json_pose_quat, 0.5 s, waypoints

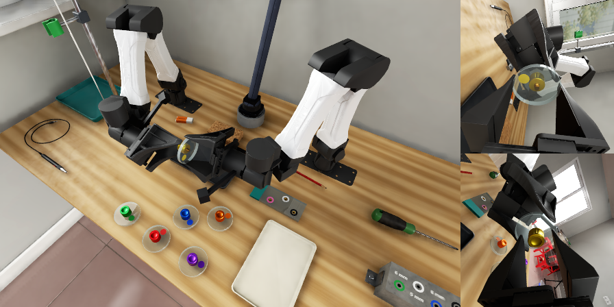R 347 -8 181, 2 100 1, 33 -2 94, 46. L 351 16 179, -1 -100 -1, -38 -1 93, 69. Camera 618 312 634, -53 -35 -77, -54 84 -1
{"right": {"position": [0.347, -0.008, 0.181], "rotation": [0.113, -0.127, -0.692, -0.702], "gripper": 0.046}, "left": {"position": [0.351, 0.016, 0.179], "rotation": [0.690, 0.697, -0.140, 0.134], "gripper": 0.069}}

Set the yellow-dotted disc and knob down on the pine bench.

{"right": {"position": [0.346, -0.008, 0.182], "rotation": [-0.135, -0.208, -0.685, -0.685]}, "left": {"gripper": 0.059}}
